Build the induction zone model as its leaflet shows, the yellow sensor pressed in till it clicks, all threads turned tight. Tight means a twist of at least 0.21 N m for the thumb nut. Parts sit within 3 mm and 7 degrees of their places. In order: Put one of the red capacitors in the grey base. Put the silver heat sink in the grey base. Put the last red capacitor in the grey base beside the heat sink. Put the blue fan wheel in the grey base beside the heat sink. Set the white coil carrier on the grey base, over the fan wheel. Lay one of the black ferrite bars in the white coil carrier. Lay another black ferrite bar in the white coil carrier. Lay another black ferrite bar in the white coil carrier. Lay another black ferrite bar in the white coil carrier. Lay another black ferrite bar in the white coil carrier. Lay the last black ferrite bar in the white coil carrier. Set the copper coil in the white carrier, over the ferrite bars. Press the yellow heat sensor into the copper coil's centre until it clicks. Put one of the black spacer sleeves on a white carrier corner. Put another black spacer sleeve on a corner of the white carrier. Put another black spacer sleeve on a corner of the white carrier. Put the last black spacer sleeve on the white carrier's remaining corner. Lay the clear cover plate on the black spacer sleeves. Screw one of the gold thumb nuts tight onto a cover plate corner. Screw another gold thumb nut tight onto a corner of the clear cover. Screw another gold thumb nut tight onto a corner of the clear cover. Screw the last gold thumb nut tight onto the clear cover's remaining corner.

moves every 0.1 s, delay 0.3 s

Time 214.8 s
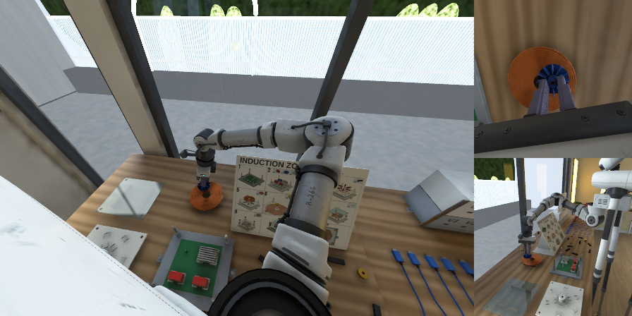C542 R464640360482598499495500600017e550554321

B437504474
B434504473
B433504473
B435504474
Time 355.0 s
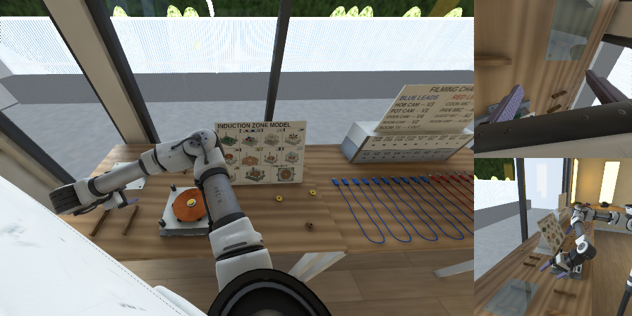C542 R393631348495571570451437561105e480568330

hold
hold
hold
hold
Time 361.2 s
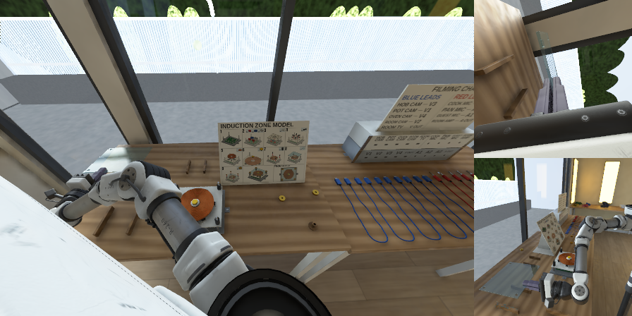C542 R362623363494510599500400510003e446577310

B499481500
B499478500
B499474500
B499471500
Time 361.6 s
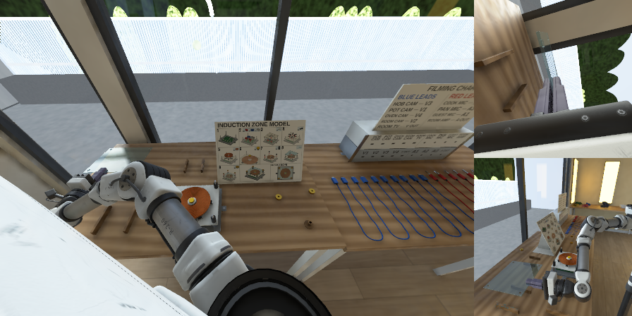C542 R362623363494510599500400510003e446577310

B499468500
B499465500
B499462500
B498460500
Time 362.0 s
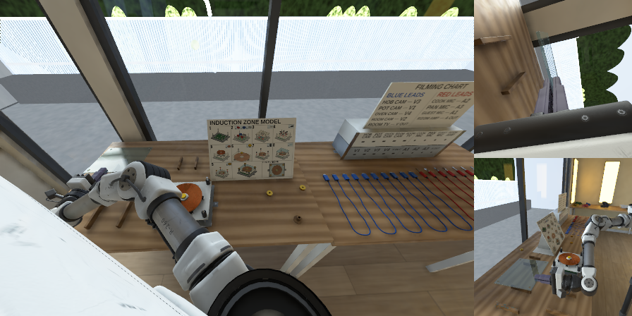C542 R362623363494510599500400510003e446577310

B498458501
B499457501
B499456500
B498456500
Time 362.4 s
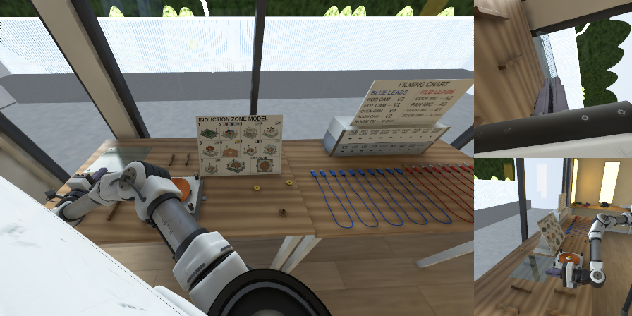C542 R362623364494510599500400510003e446577310

B498455500
B499455500
B499456500
B499458500
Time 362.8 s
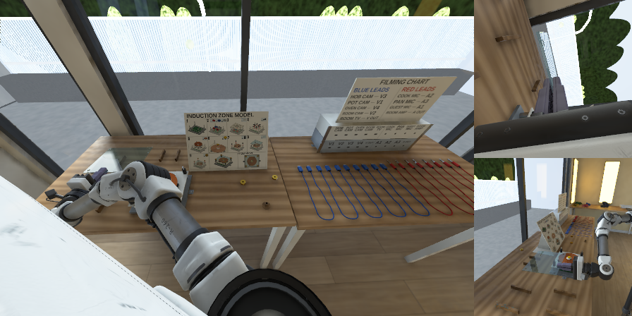C542 R362623364494510599500400510003e446577310

B498459500
B498460500
B499462500
B499465500
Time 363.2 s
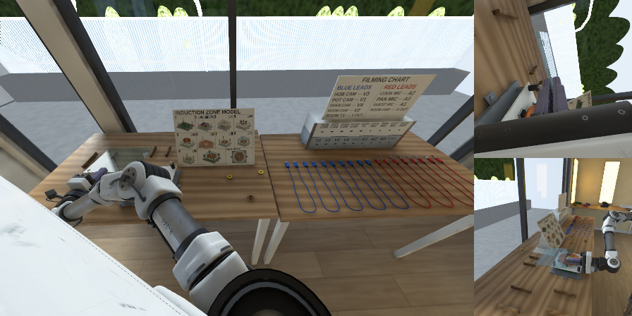C542 R362623363494510599500400510003e446577310

B499469500
B499472500
B499475500
B499478500
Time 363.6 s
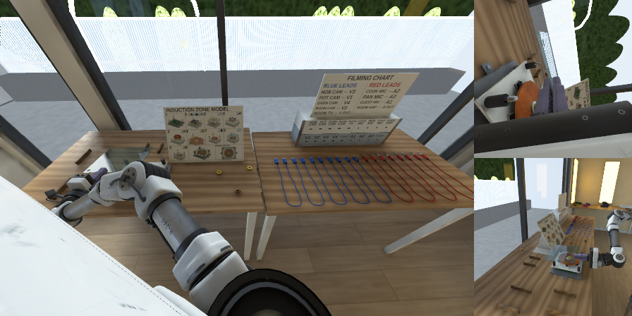C542 R362623363494510599500400510003e446577310

B499482500
B500486500
B500491500
B500495500
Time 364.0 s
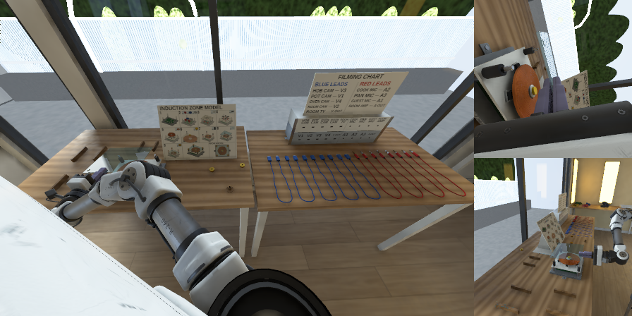C542 R362622364494510599500400510003e446577310

hold
hold
R500499500
hold
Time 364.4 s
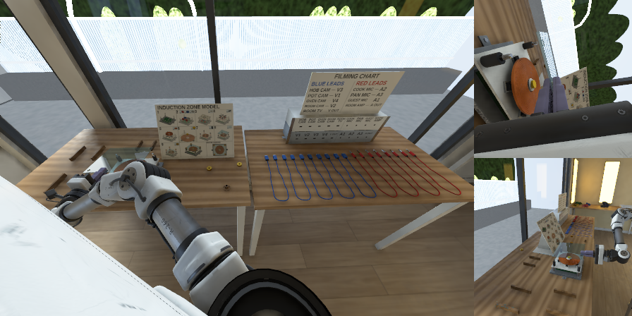C542 R362623364494510599500400510003e446577310

hold
R502501499504500500500
R503505499507501500500
R503515499507501500500
R503522499506500500500
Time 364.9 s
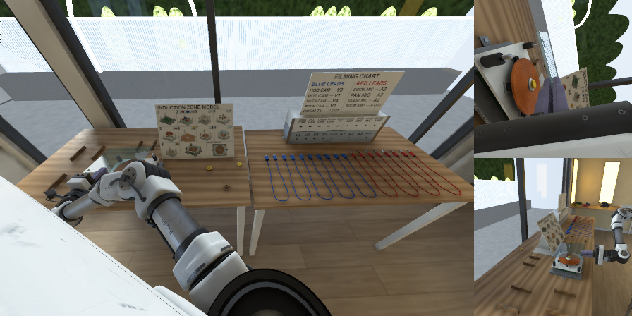C542 R363623363494506600500400506003e446577310

R502522499
R501516499
R500508500
hold
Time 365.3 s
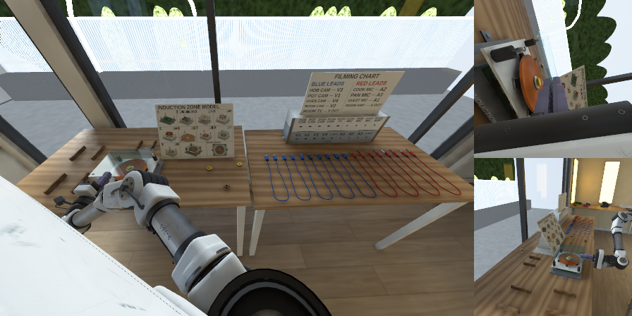C542 R364631363495500600500400500003e444584307

R500500500
hold
hold
R501500501501500500500
R502501502502499501500
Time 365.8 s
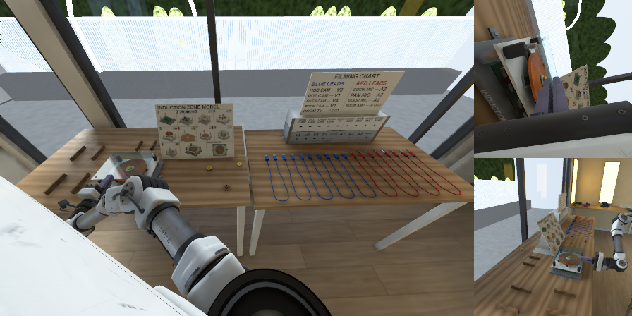C542 R364633363495500600500400500003e443586307

R502503502
R501504501
R500504500
R500505500
R500500500501500500500
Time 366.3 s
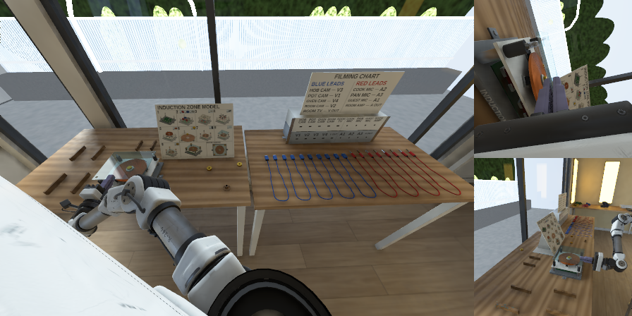C542 R364634364494499600501400499003e444586307

hold
R500496500500500500500
R501499500500500500500
hold
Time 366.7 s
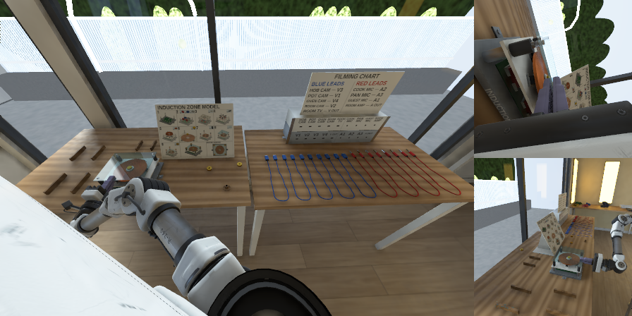C542 R364635364494498600500400498003e444587307

hold
hold
R500500500
hold
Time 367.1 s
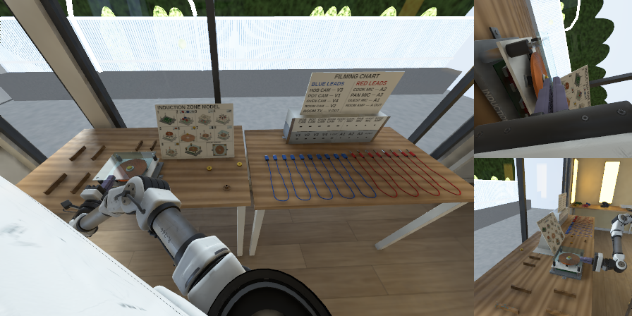C542 R364635364494499600501400499003e444587307

hold
R500500499
R501500499
R502500499
R502500500
R501500501
R500500501
hold
R500501500
R500502499
R501502499
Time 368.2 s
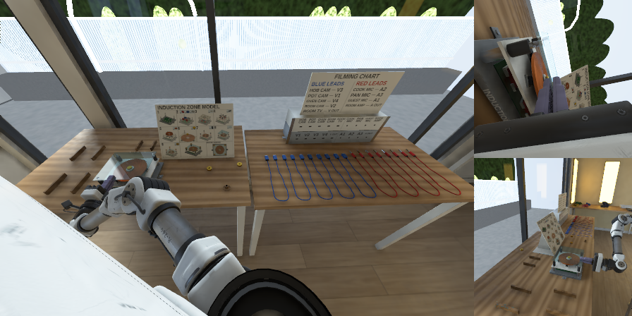C542 R364635364494499600501400499003e444587307

hold
hold
R500501500
R500503500
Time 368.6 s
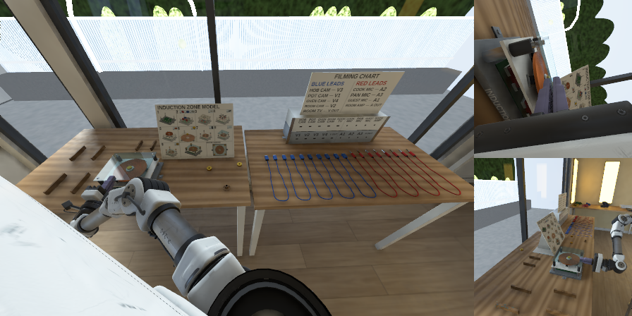C542 R364636364494499600501400499003e443588307

R500504500
R500505500
R500505500
R500504499
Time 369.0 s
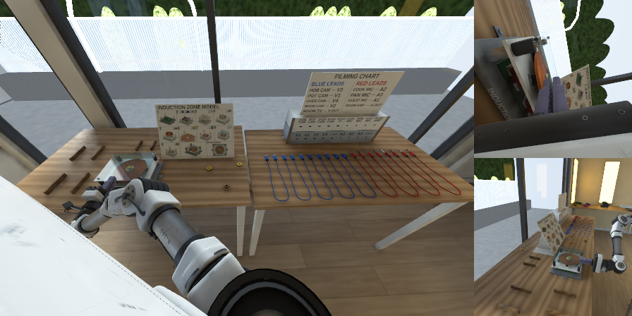C542 R364637364494499600501400499003e443589307

hold
hold
hold
R501502500
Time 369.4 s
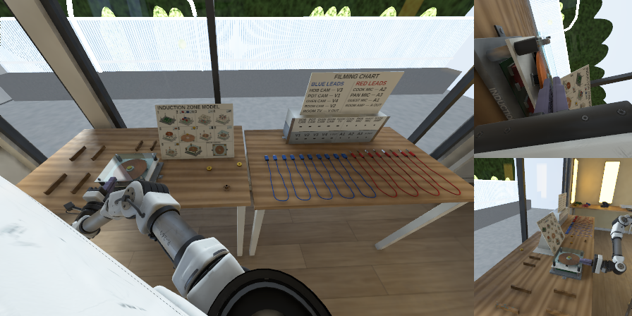C542 R364637364494498600500400498003e443590306

R501501500499499500500
hold
R500501499
hold
R499501499500501500500
R499501500500502500500
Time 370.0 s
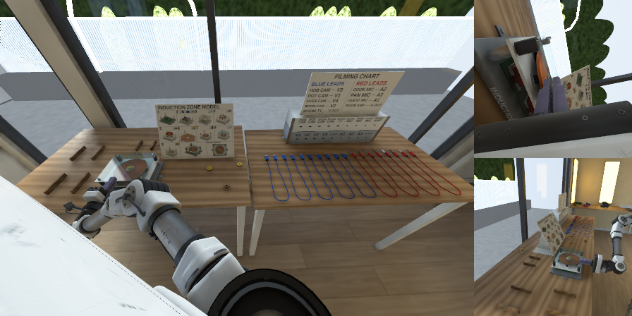C542 R364637364493499600500400499003e443589307

hold
hold
R501499500
R501501500501500500500
R501502499
